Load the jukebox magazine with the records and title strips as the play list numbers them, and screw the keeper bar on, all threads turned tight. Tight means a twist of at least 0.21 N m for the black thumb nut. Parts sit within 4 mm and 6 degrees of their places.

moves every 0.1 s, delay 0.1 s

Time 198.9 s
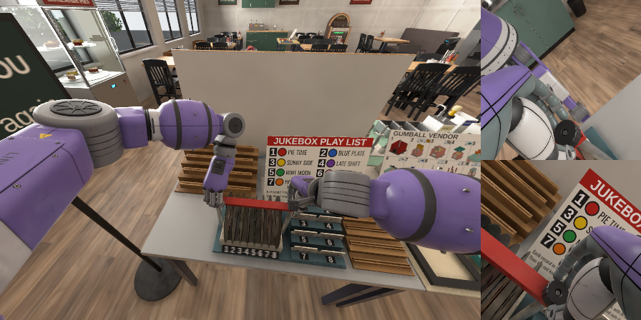C542 R539607320501600500487500599032t513523624i522571626m504569625r487566622e611548264 L480607327500600500517500599032t513477624i522428625m504432625r488434622e431539310 E506542

R500501499500480500500t501498500m500503500r500508500 L500501500499480500500t501502500m500497500r500494500
R500500500500488500500r500506500 L500500500500488499500m500497500r500494500
R500500500500494501500t501499500 L500500500500494499500t501501500
Rt501499500 Lt501501500
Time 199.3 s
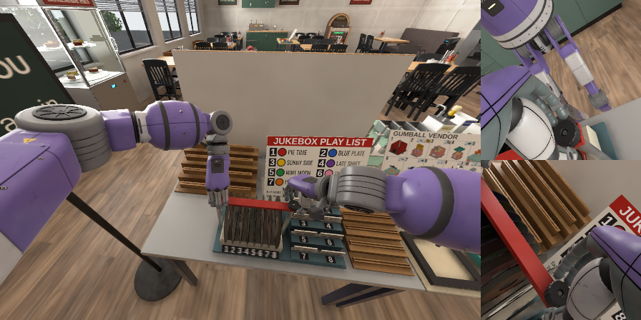C542 R538607320500600500462500592037t514521624i522573626m504573625r487574622e613546261 L480607327500600500491500600036t514479624i522427625m504428625r488427622e427540309 E506542

Li500499500
Ri499501500
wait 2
R501501500
hold
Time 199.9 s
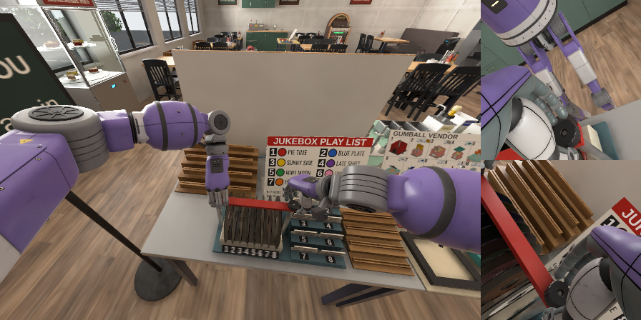C542 R538607320500600500462500592038t515520624i521574626m504573625r487574622e613546260 L480607327500600500490500600038t514479624i522427625m504427625r488426622e427540309 E506542

hold
hold
Rt500504501i500494500m500496501r500494500 Lt501495500i499504500m500504500r500505500
hold
Rt500505500i500494500m500495500r500494500 Li500504500m500504500r500505500
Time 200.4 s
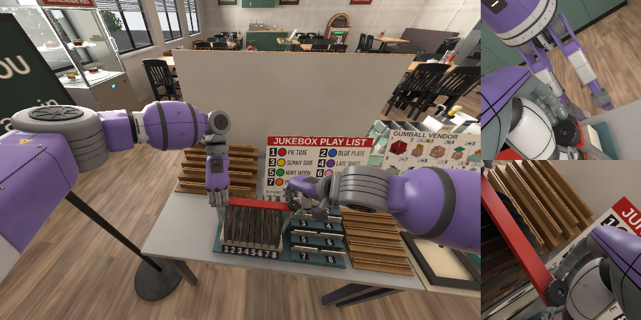C542 R538607320500600500462500592032t515523625i521569626m504570626r487570622e613546260 L480607327500600500490500600032t515476624i521430625m504430625r488430622e427540309 E506542

Rt500506500i500499500m500494500r500494500 Lt500501500i500504500m500504500r500505500
Rt500506500m500494500r500494500 Li500504500m500504500r500505500
Rt501505499i500494499m500498499r500495500 Li500502500m500504500r500505500
Rt502518494i500487496m500495497 Li500499500m500504500r500505500
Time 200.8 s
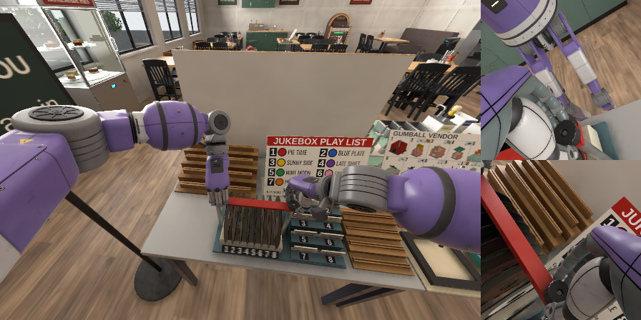C542 R538607320500600500462500592027t515526625i521568626m504568626r487563622e613546260 L480607327500600500490500600029t515477624i521432625m504435625r488436622e427540309 E506542

Rt503525491i499483495m500492496 Lm500504500r500505500
Rt502524492i499484495 Lt500498500i500501500m499500500r500502500
Rt502524492i499483495m500491497r500499500 Lt501488498i500507499m500502499
Lt501483496i500510498m500504498
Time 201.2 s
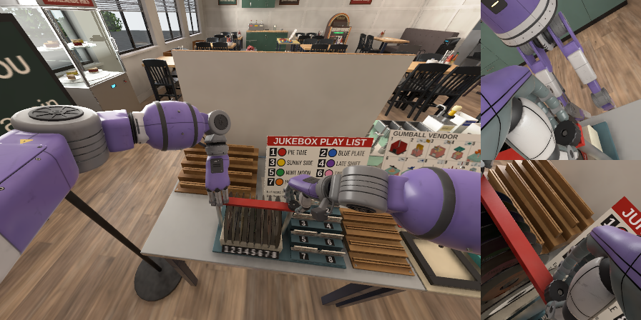C542 R538607320500600500462500592024t515528624i521567625m504567625r487561622e613546260 L480607327500600500490500600027t515476624i521433625m504436625r488440622e427540309 E506542

Rm501491497 Lt502483496i500510497m501505498
R500499500500506500500 L500500500500506500500t502481494i499512496m501506497
R500499500500516500500e495502508 L500500500500516500500t502478493i499514495m500507497e511496504
R500500500500522499500 L500500500500522500500t502476492i499515495m500507497
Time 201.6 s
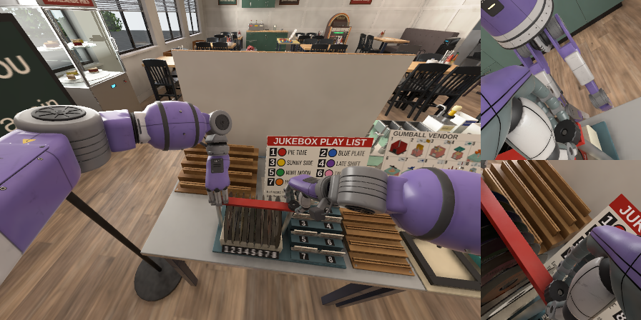C542 R538607320499600500472500596024t513528624i521567625m504567626r487561622e613547262 L480607327501600500501500600024t516474624i521433625m504437625r488440622e429539309 E506542

R501500501500525499500 L500500500500525501500t501473490i500518494m500508497
R501500501500525500500t507527490i499483495m500489496 L499500499500525501500t499470489i500520493m501508497
R502500501500523500500t509531488i498482494m500488495 L498500500500522500500t497470488i500521493
R502499500500521499500t511534486i498480493m500487495 L498500500500521500500e509495502
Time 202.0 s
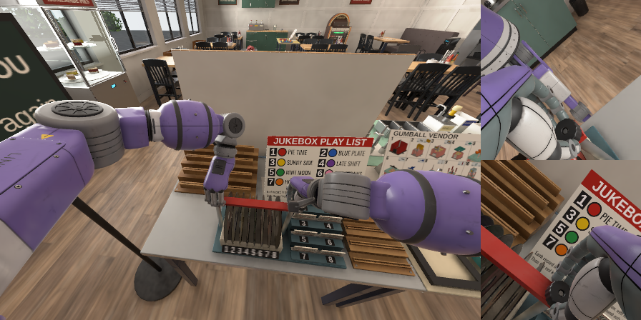C542 R538607320499600500506500600023t509528624i523565625m504568626r487561622e608551268 L480607327501600500534500594022t521473624i521433625m503438624r488440622e434539311 E506542

R502499501500520499500t512534486 L498500500500520501500t495470488
R502500501499518499500t513533486e488503514 L498500500501518501500
R503500500499515499500t515533486 L498500500501515500500
R503499500500511499500 L498500501500511500500t492471488
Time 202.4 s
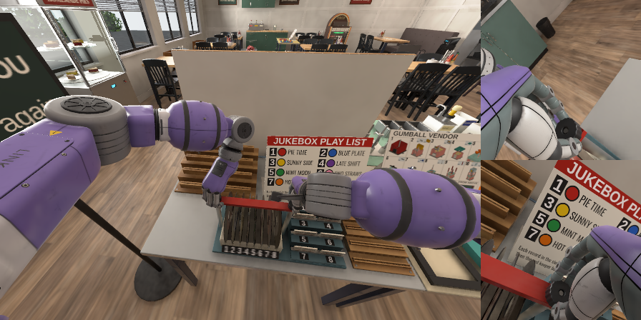C542 R538607320499600500527500596022t508529624i524564625m504568626r487561622e604553272 L480607327501600500554500584022t522472623i521432625m503439624r488440622e437538311 E506542

L498500501500506501500
R502500500499503499500t517533486m500486495 Lt489471488i499522492
hold
Rt518534485i496480492
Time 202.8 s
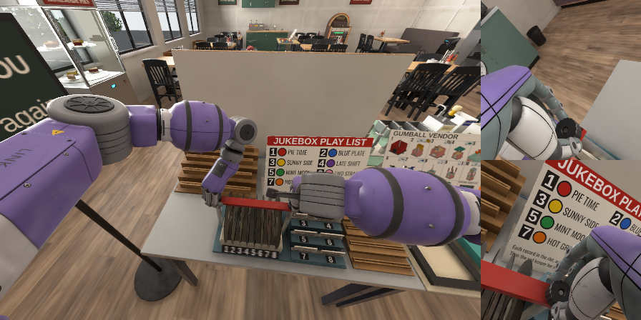C542 R538607320500600500534500594022t508529624i524565625m504568626r487561622e602554274 L480607327500600500560500580022t522472623i520432625m503439624r488440622e438537311 E506542

R503499500500499500500t510518495i498490497m500493498 L498500501500499500500t495485496i501512497m501503499
R503499500500496500500t499500500i501500500m501500500 L498500501500496500500t501500500i501500500m500501500
R502500500500493499500t499499500i501501500m501501500r500501500 L498500501501492500500t500501500i501499500m500499500r500499500
R502500500499489499500t499499500i500501500m500502500r500502500 L499500501501489501500t500501500i500498500m500498500r500498500
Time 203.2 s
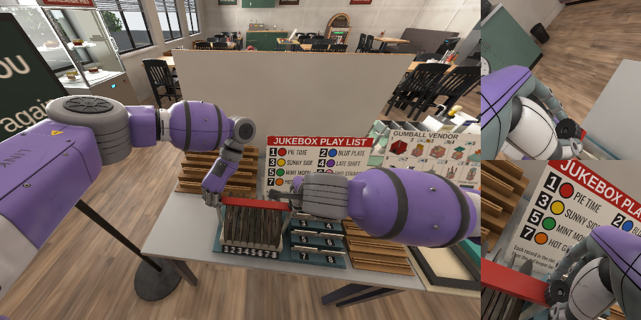C542 R538607320500600501528499596026t508526624i525566626m504569626r487561622e603553272 L480607327500600500555500584025t523474624i520431625m503438625r488439622e437538311 E506542

R501500500499485500500t500499500i499502500m500502500r500503500 L499500501500485500500t500501500i500498500m500498500r500497500
R500500500500481500500t500499500i499502500m500503500r500504500 L499500500500481500500t500502500i500498500m500498500r500496500e491500498
R500500499500478500500t503493500i499507500m500507500r500510500 L499500500500479500500t497506500i500495500m501491500r500490500
R499500499500479500500t505492500i498506500m500504500r500510500 L501500500500480500500t495505500i501497500m501489500r500490500
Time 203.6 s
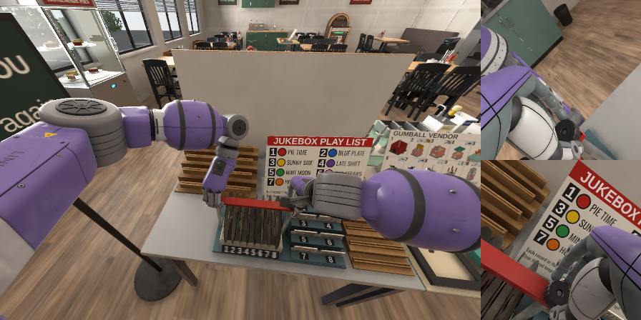C542 R538607320500600500506500600030t508525624i524569626m504572626r487565622e607551269 L479607327500600500535500594030t522476624i520428625m503435625r488435622e435538311 E506542

R499500499500483500500t505496500i498503500m500501500 L501500500500483500500t494503500i501499500m501493500
R500500500500489501500t503500500m500498499 L500500500500488500500m501499500
R500500500500494501500t502502500 L500500500500494500500
Ri499500500
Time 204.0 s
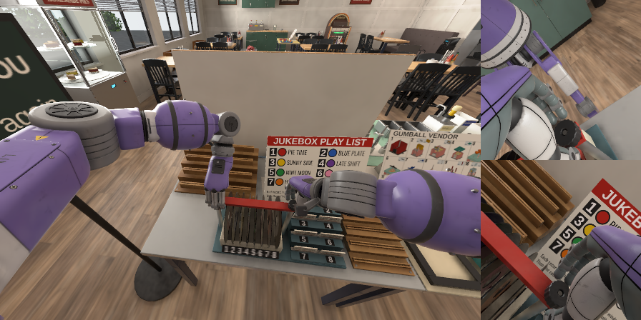C542 R538607320500600500484500599038t514520624i522573626m504573625r487574622e611549264 L480607327500600500513500599039t516480624i521426625m504427625r488426622e431539310 E506542

Lt499499501
L500500500
hold
Rt500505500i500494499m500496500r500494500 Lt500495500i500505500m500504501r500505500
Lt500494500
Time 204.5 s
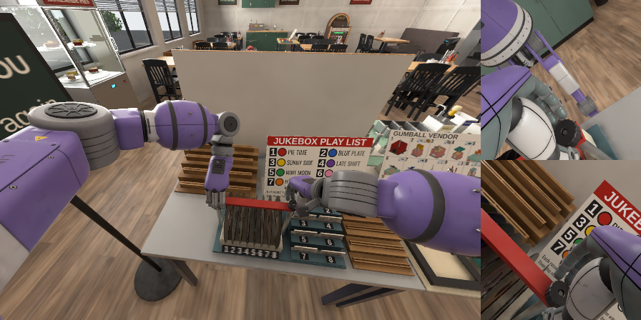C542 R538607320500600500483500599038t515520624i521573626m504573625r487574622e611549264 L480607327500600500513500599038t515480625i521426625m504427625r488426622e431539310 E506542

Rt500504500i500495500m500496500r500494499 Lt500494500i500505500m500505500r500505500
Rt500504500i500496500m500496500r500494499 Lt500499500i500505500m500506500r500505500
Ri500501500m500496500r500494500 Li500503500m500506500r500505500
Rt501504499i500497499m500499500r500497500 Li500500499m500506500r500506500
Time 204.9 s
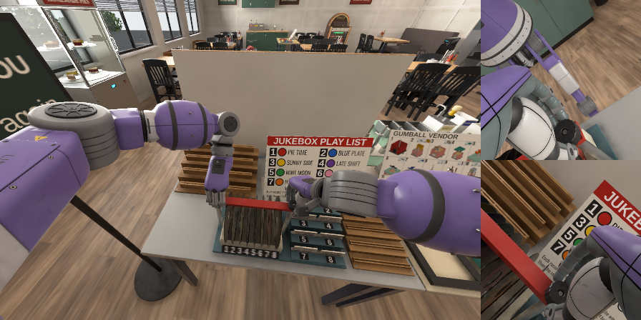C542 R538607320500600500483500599028t515525624i521568625m504569625r487566621e611549264 L480607327500600500513500599028t515476625i521432626m504433626r488433622e431539310 E506542

Rt502517495i500489497m500496498 Lm500503499r500506500
Rt502524492i499485496m500493497 Lt501484496i500509498m500503498
Ri499486496 Lt502474492i499515497m500506497
Rt502523493i499485496m501492498r500499500 Lt502476493
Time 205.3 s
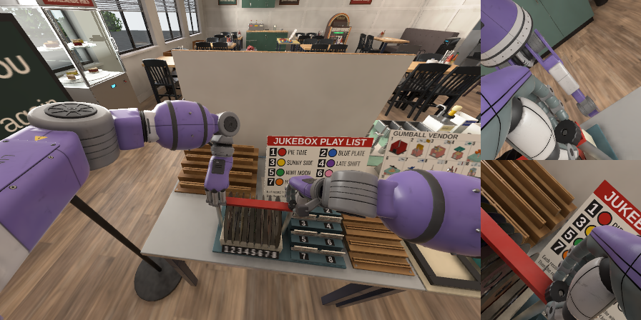C542 R538607320500600500483500599025t515528624i521567625m504568625r487563621e611549264 L480607327500600500513500599026t515475625i521433625m504436626r488440622e431539310 E506542

R501500500500504500500t502524492 L500500500500503500500t502474492i499515496m500508497
R501500501500511500500i499484495m501492497e495500508 L500500500500510500500
R500500501500516500500t503525491i499484495m500491497 L500500500500516500500
R501500501500517499500t504529489i499483494m500490496 L500500499500518500500t502473491i500517495e509495502
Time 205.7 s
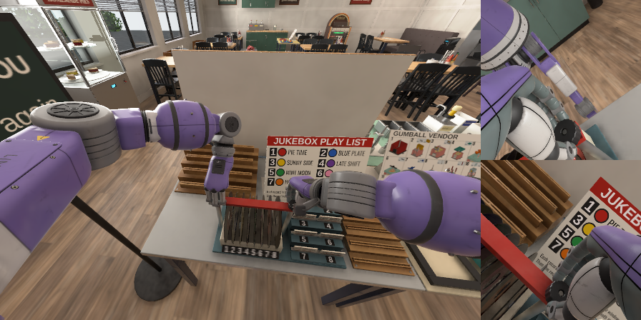C542 R538607320499600500491500600024t514528624i521566625m504568625r487562621e610549265 L480607327500600500520500598024t515473625i521433626m504437625r488441622e433539310 E506542

R501500501499517499500t506532487i499481493m500489496 L500500500500517500500t501470489i500519494m501508497
R502500501499516500500t508532487m500488496 L499500500500516500500t499467487i500521493
R503500501500515500500t510532487 L499500500500515500500t498466486i499523492
R503500501500514499500 L498500500500514500500t496466486m501507497
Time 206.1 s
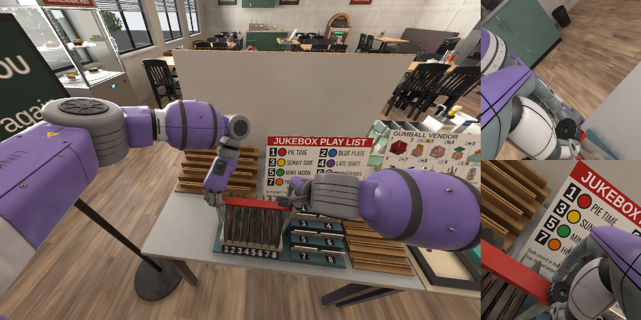C542 R537607320499600500516500599023t509529623i522564625m504569625r487562621e605552271 L480607327500600500545500589022t521473624i521432626m504439625r488441622e437538311 E506542

R503500501500514499500 L498500500500512501500t494467486
R503500501500512499500t514532487i498483494m500487495 L498500501500510501500
R503500500500509499500 L498500501501508500500t491467486
Rt517532487 L498500501501505500500
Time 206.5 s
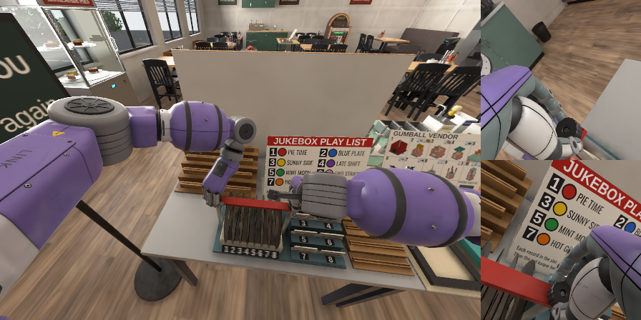C542 R537607320500600500532500595022t507529623i523564625m504569625r487562621e602554274 L480607327500600499558500581021t524472624i518432626m503439625r488441622e438538311 E506542

Lt488468486i502524491
Rt518532487
hold
Rt510517496i498491498m500493498 Lt495484495i500513496m501503498
